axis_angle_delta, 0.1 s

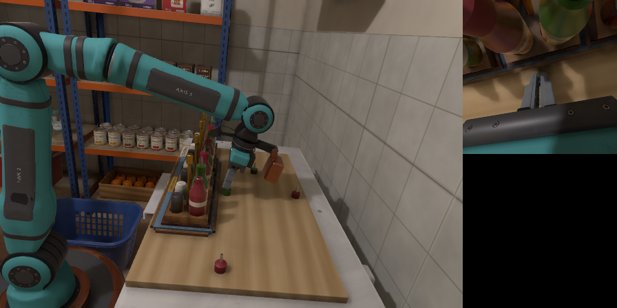R 602 96 54, -26 0 -97, 0 100 0, 5. Camera 603 -657 472, 0 92 -39, 99 4 9

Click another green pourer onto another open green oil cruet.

position: 0.0 0.0 2.6; rotation: 0.19 -0.98 -0.07 0.1; gripper: 0.0
